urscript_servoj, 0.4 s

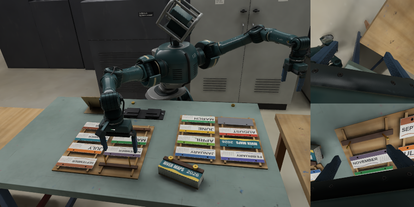R joints 123 55 -127 43 -70 97 24, 496 -578 95, 1 1 -100, -66 -75 -1, 110. L joints 125 38 -125 62 -61 92 -94, 559 340 112, 1 -1 -100, 94 -35 1, 110. Torso joints 246. Base. Camera 1188 -768 696, -76 39 -51, 49 87 -7
servoj([2.1544, 0.9578, -2.2241, 0.7432, -1.2268, 1.6980, 0.4171]) # right
rq_move(0) # right
servoj([2.1744, 0.6707, -2.1766, 1.0845, -1.0667, 1.6089, -1.6471]) # left
rq_move(0) # left
set_torso([0.246])
set_base([0.000, 0.000, 0.0000])

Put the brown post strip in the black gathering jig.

servoj([2.0717, 0.8988, -2.2087, 0.5463, -1.2090, 1.7026, 0.2792]) # right
set_base([0.000, 0.000, -0.0002])
